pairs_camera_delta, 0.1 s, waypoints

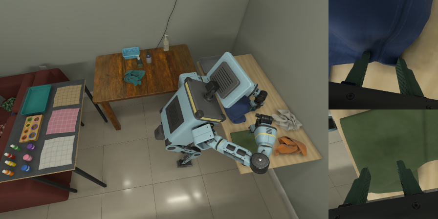R 677 184 1315, 5 55 84, 99 -16 5, 44. L 831 -1 1623, 5 55 84, 99 -16 5, 44. Base. Camera 2207, -4 -55 -83

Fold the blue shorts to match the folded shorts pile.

R: position x=+0 y=+0 z=+0 rotation rx=+0.0 ry=+0.2 rz=-0.1 | L: position x=+0 y=+3 z=+4 rotation rx=+0.0 ry=+0.5 rz=-0.4 | base forward=+0 left=+0 turn_left=+0.0
